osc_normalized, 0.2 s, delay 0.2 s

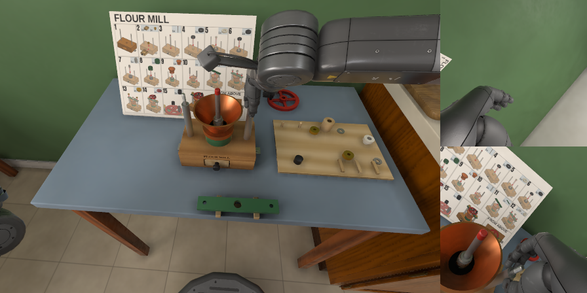R 503 -42 970, 5 2 -100, 100 -1 5, 14, tips 15 31 124, 25 59 126, 7 61 125, -10 43 56, -22 42 51. L 309 441 1122, 0 0 100, -97 -26 0, 96, tips 15 11 123, 21 -104 125, 4 -105 125, -12 -105 122, -28 -103 103. Base. Head 4 45. Camera 132 7 1292, 62 4 -79, 6 -100 -1

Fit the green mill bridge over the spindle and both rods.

[0.003, 0.000, 0.003, 0.000, 0.000, 0.000, 0.40, 0.000, 0.014, 0.000, 0.000, 0.000, 0.000, 0.000, 0.000, 0.000, 0.000, -0.004, 0.023, 0.001, -0.008, 0.023, 0.000, 0.000, 0.000, 0.000, 0.000, 0.000, -1.00, 0.000, 0.000, 0.000, 0.000, 0.000, 0.000, 0.000, 0.000, 0.000, 0.000, 0.000, 0.000, 0.000, 0.000, 0.000, 0.000, 0.000, 0.000, 0.000, 0.000]
